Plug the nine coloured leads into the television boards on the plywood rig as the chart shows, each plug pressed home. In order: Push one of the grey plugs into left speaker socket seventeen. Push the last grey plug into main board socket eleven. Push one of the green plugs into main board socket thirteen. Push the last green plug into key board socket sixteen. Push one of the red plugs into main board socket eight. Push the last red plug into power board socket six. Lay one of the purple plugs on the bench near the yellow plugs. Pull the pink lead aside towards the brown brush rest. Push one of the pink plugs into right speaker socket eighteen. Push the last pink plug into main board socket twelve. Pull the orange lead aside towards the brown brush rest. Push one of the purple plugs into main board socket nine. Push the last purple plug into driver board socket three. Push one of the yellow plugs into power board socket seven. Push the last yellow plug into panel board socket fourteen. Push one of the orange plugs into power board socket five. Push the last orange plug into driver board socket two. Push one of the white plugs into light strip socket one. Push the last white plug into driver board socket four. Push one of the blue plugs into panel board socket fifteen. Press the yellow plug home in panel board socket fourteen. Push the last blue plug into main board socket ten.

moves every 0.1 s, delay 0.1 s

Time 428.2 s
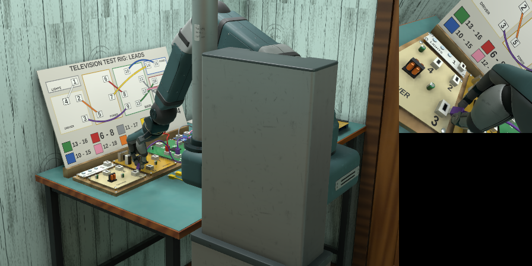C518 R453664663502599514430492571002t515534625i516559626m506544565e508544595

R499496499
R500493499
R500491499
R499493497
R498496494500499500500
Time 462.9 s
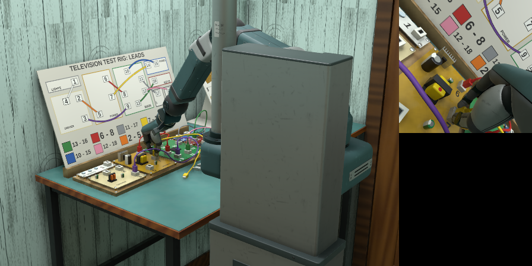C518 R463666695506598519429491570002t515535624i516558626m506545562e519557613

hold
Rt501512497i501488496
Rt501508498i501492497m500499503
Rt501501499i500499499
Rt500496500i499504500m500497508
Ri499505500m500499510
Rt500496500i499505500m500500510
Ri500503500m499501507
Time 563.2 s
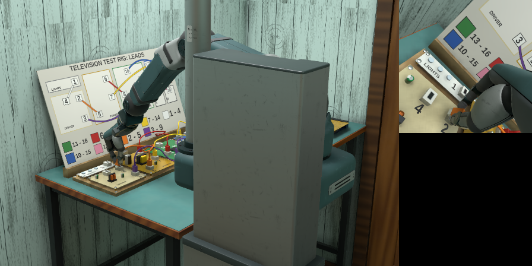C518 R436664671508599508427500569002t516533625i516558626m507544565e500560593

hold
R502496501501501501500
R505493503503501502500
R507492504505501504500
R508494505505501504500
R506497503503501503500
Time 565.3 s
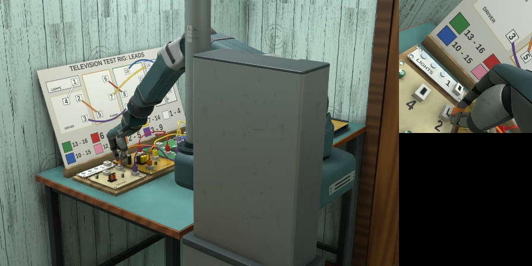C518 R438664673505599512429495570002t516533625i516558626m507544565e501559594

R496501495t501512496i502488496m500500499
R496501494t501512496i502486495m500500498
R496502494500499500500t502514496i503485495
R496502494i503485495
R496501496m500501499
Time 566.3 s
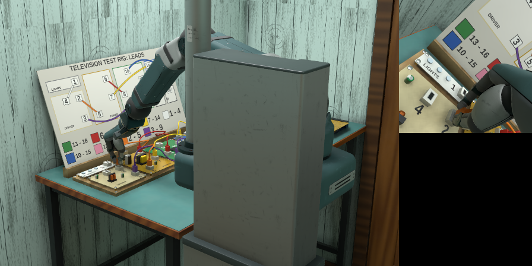C518 R436664671505599513427495569002t513534625i516557626m507545563e500559593

R499501499
hold
hold
hold
hold
R500501500497504502500
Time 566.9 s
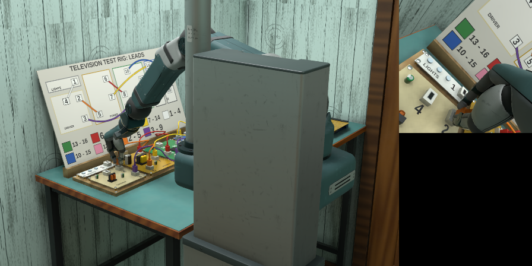C518 R436664671505599513427495569002t512534625i516557626m507545563e500559593

R500502500496506503500
R501503500499502501500t504516495i503483494
R502503498502497498500
R502503498500500500500
R501504499498505503500
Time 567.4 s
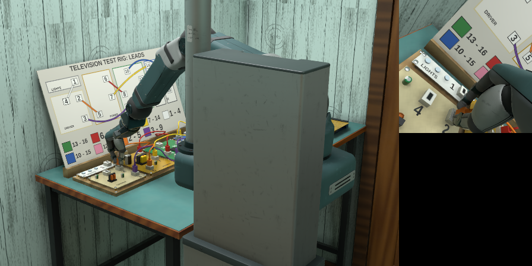C518 R436664671503599511430495571002t512534624i518557627m507545563e500559593

R500504501499504503500
R500504501501499500500
R500505499503496498500
R501505498503496498500
R501506498501500500500
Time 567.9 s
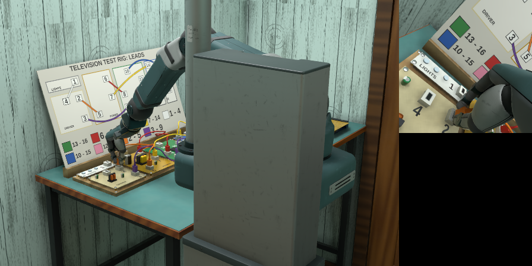C518 R436664671502599513429492570002t512534625i518557627m507545563e500558593

R501506500498503502500
R501506501498503502500
R500506500
hold
hold
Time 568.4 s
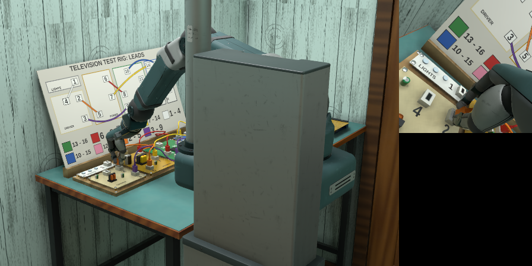C518 R436665671500599512432491573002t512534625i518557626m507545563e500559593

R501505500498502501500
R501504500497504502500
R501503500496507505500
R502503500495510506500
R502503500494511507500
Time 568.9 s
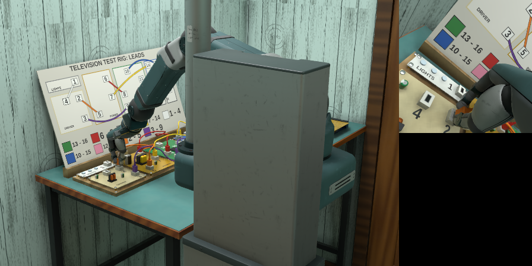C518 R436664671496600508438491578002t512534624i518557627m507545563e501558593

R502503500494511507500
R501504500495509506500
R500505499497506504500
R500505498499501501500
R500505498501497498500
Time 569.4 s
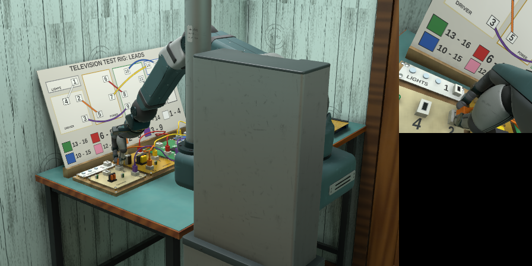C518 R437664672487599502450491586001t511535624i518557626m507545563e501558594

R500506499500499499500
R500506499499502501500
R500506499499501500500
R500506499500499499500
hold
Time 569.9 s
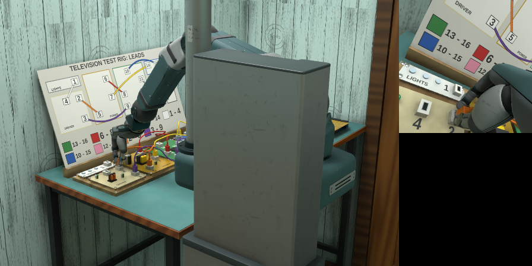C518 R437665672488599503449491586001t511535624i518557626m507545563e501558594

R500506498500499499500
hold
hold
Rt505518495i501482493
R499505498t506519494i502480492
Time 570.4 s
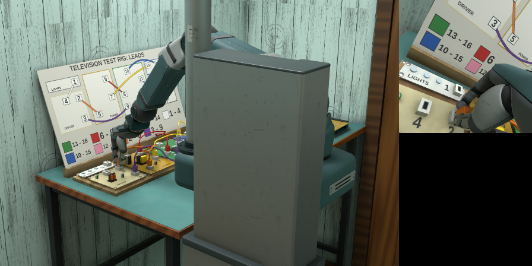C518 R437665672488599503448491585001t511535624i518557626m507545563e501558594

R498505498500499499500
R498506498
R499504500499502501500i497493496
R500505500498504503500i496496497
R500505500499502501500i496495497
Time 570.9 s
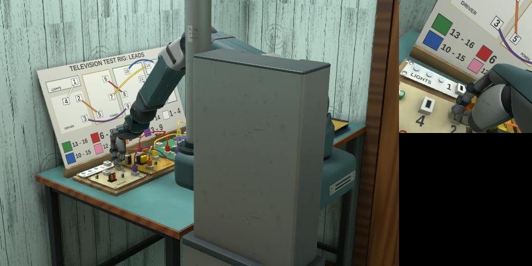C518 R436665671488599502449492586000t512541623i522544622m507546563e501558594

R500504500501498499500i498493496
R499503500500500500500i500493497
R499504501499503502500
R498504502499501501500
R498504502501498499500
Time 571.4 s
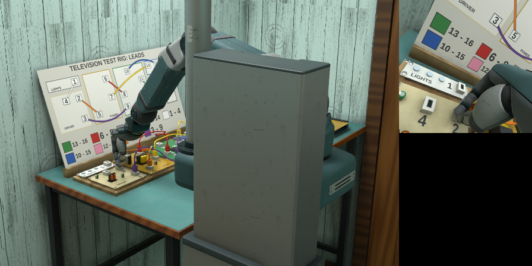C518 R436666670486599502451492587000t509541623i518543622m507546562e501559594

hold
R499504501500501500500t508514495
R499503501499501501500
hold
R499503501
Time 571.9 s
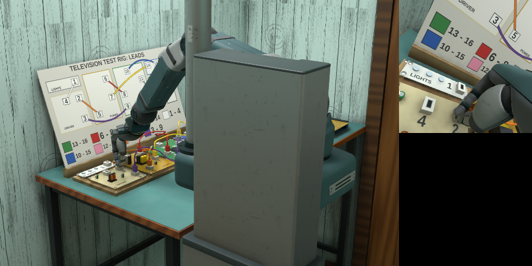C518 R436666671487599502450492586000t509541623i518543622m507546562e501559594

hold
R499502501
R498495499500499500500t507508498i500501500m500499503
R498487498501498499500t506497501i498513503m500499506
R501479499501496497500t506489502i497520504m500498509
R506474500502495495500t505486502i497519503m500500506
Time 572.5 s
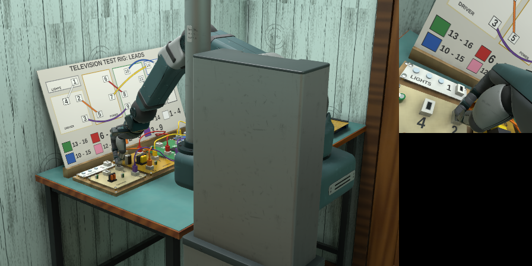C518 R436662670489599503447492585000t512539623i517552624m507544568e501555593

R512472504502495494500m499501504
R518471509501495493500m499500502
R524471513500496492500i500502500m500500502
R525473513500496492500
R517483509m500500501
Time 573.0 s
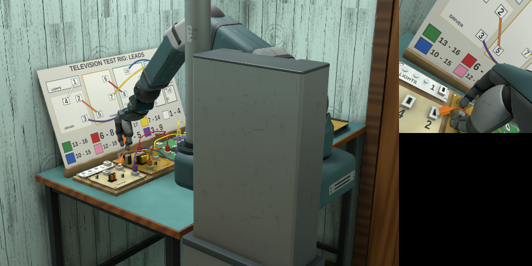C518 R446647675501600504440497580010t515529624i515564625m506544573e507544592

Rm500499501
hold
hold
R493505502499490491500t500498500i500502500
R485511504499479483500
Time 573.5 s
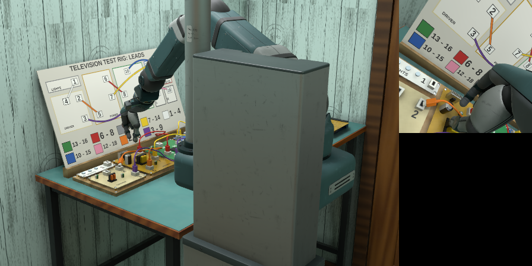C518 R448646675504600504439499579010t515529624i515564625m506544574e507545592

R480516504499474481500
R481515504500474483500
R483514503500475485500
R483513502500477487500
R489509501500486492500
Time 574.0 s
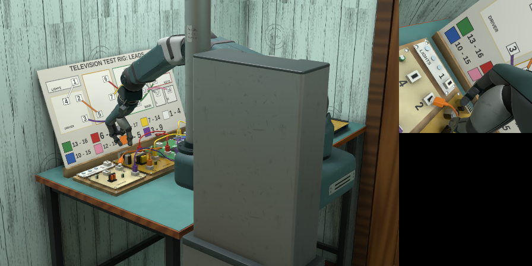C518 R439654678533594512413526542013t515527624i516566625m506544574e499572595

R496503501
R500498501501499500500
R500499500
hold
R499501500500501501500t500501500
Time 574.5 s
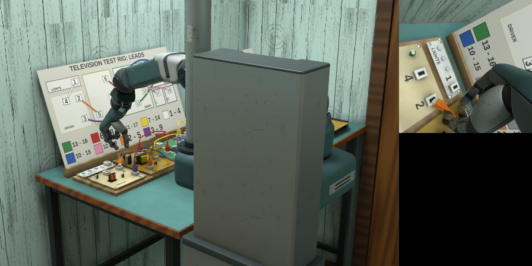C518 R438655678535593514411528537013t515527624i516566625m506544574e499578595

R498507497499504502500t500505499i500496499m500500499
R497516494498508504500t500501500i500501500m500500501
R497521495498508504500t500504499i500497499m500500499
R500519498499506503500t500498501i500502501m500500501
R502516500
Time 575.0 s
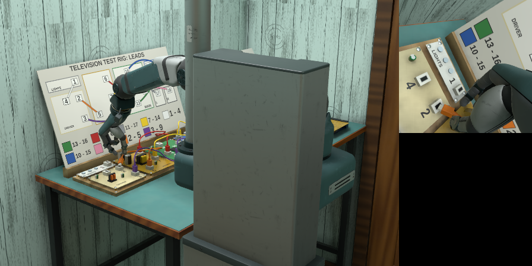C518 R437661677532594509414525545009t515530624i516564625m507544574e499580595

R503512501
R502507501500501500500
hold
hold
hold
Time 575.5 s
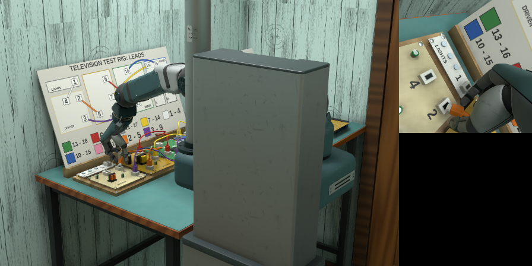C518 R438665677531595508415524547012t515527625i516566626m507543574e499583595

R500500499500497499500t500506500i500494500
R499499499501495498500
R499499499500496498500t500506500i500494500
R500499499500498499500t500506500i501493500
Rt500505500i501494500
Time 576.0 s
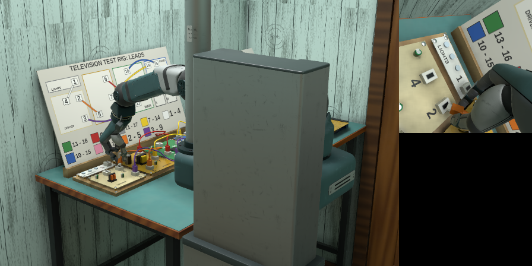C518 R437665677533594510413526542003t515533625i516560626m507543574e499585595

R500500500t500502499i500497499
Rt501506497i501494497m500500499
R500500500t501510496i501491496m500500497
Ri501492497
Rm500500497
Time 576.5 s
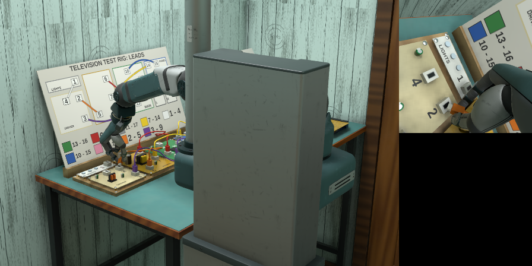C518 R437665677533594510413526542002t515534624i516558625m507544572e499585595

Rt501508498m500500497
Rm500500497
hold
Rt501509498m500500497
hold
hold
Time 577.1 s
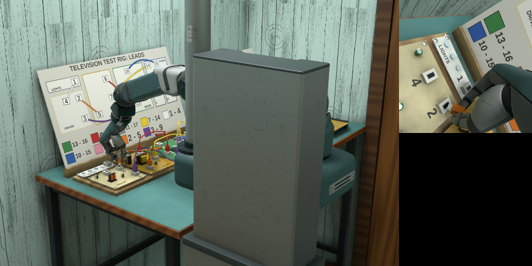C518 R437665677533594510413526542002t515534625i516558625m507544568e499585595

Rt501511497i501491497m500500497
R500499500500501501500t502517494i503485495
R501496501502505504500t502519493i503483493m500500497
R503492501503509508500t502519493i503482493m500501498
R506489500504513512500m500501498
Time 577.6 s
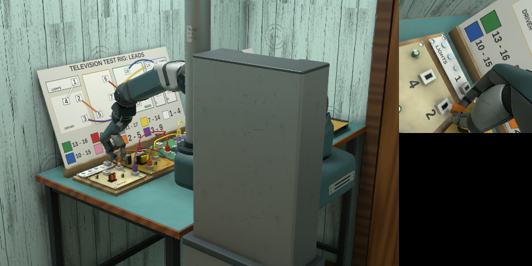C518 R437664677529595510415520549001t515535624i516558625m507544564e499576595

R507490500504517514500
R508490501503521518500
R508492501502522520500
R506495500501515514500
hold
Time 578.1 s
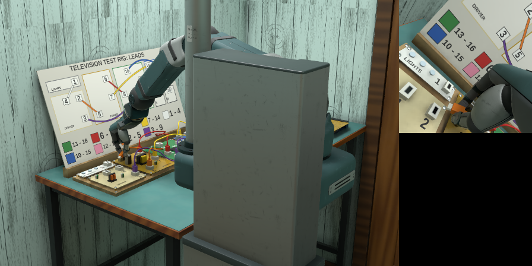C518 R440659677503599510433495574001t515535624i516558625m507545563e503558594

hold
hold
hold
R504510501502500501500t502517494i503483494
R508520501503501502500t502516495i503485495
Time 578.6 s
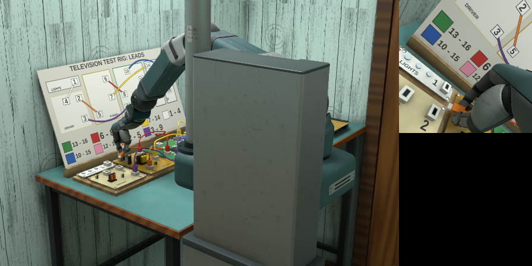C518 R440661677503599511433494574001t515535624i516558625m507545563e503558595

R507520500t502515495i503486495
R503511500t502514495i502486495
R498503497501498500500i501487495
R495497494502497499500t502513496
R493494492502496498500i502488496
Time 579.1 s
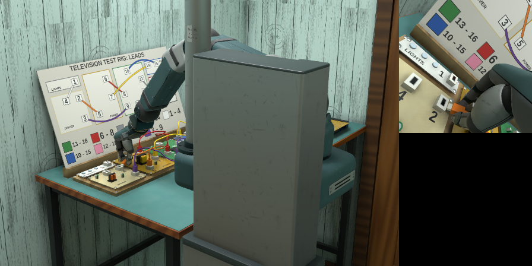C518 R441666677502599514433491573002t515535624i516558625m507545563e502560595

R493494492502496498500
R496495495501497499500t502513496
R499494498
R500493499
R499491499
